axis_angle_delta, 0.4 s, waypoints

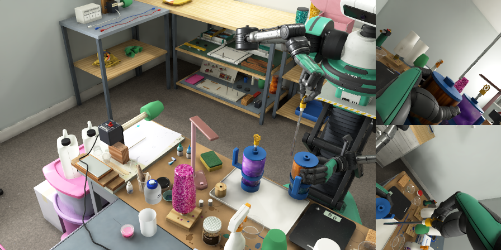R 495 -40 454, 46 5 -89, 4 100 8, 0, tips 15 40 124, 24 52 126, 6 52 125, -10 43 56, -22 42 51. L 463 -7 155, 50 -86 -5, -85 -48 -23, 69, tips 37 -6 123, 21 -92 124, 3 -88 125, -13 -85 122, -30 -84 110. Base. Camera 1502 286 1051, -63 -51 -58, -63 78 0

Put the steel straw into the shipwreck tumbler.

right position: -3.9 3.8 1.2; rotation: 0.48 0.74 0.47 0.5; thumb: 0.7 4.1 -2.5; index: -0.5 -2.2 -1.1; middle: -0.2 -2.1 -1.4; ring: 0.0 0.0 0.0; little: 0.1 -0.1 0.1
left position: 0.0 0.0 -0.2; rotation: 0.90 0.44 -0.02 0.2; gripper: 5.5; thumb: -1.0 -6.0 -1.9; index: 0.1 4.1 -0.5; middle: 0.1 2.0 -0.3; ring: 0.1 0.9 -0.1; little: 0.3 -0.1 0.0
base: 0.0 -0.1 0.0
